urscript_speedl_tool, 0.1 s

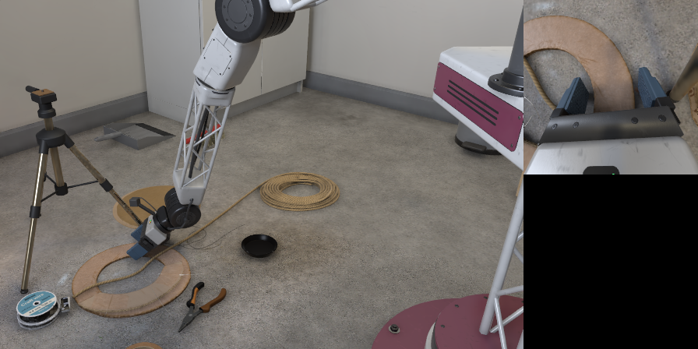R -356 854 1205, -75 65 -7, -10 0 100, 80. Camera 876, 1 45 89, 100 -2 0

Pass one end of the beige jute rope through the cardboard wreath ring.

speedl(in_tool([0.000, 0.000, 0.000, 0.00, 0.00, 0.00]), a=5)
rq_move(90)
